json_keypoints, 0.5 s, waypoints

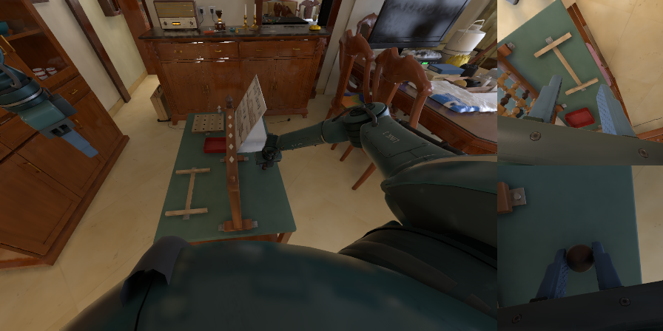R 575 -328 47, 37 -9 -93, -23 -97 0, 29. L 539 208 382, 6 -11 -99, 88 48 0, 44. Base. Head -24 48. Camera 102 -32 650, 61 -27 -74, -40 -91 0
{"right": {"points": [531.2, -316.9, 158.1, 580.9, -304.0, 46.8, 569.3, -352.1, 47.1]}, "left": {"points": [532.1, 221.1, 501.1, 567.2, 222.8, 382.0, 511.2, 192.4, 382.1]}, "base": [0.0, 0.0, 0.000], "head": [-0.416, 0.836]}

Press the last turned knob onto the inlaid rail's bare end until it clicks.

{"right": {"points": [477.4, -282.1, 303.8, 517.9, -256.5, 192.4, 524.6, -291.0, 192.4]}, "left": {"points": [532.3, 221.4, 501.1, 567.2, 223.0, 382.0, 511.1, 192.6, 382.2]}, "base": [-0.1, 0.2, 0.000], "head": [-0.414, 0.836]}
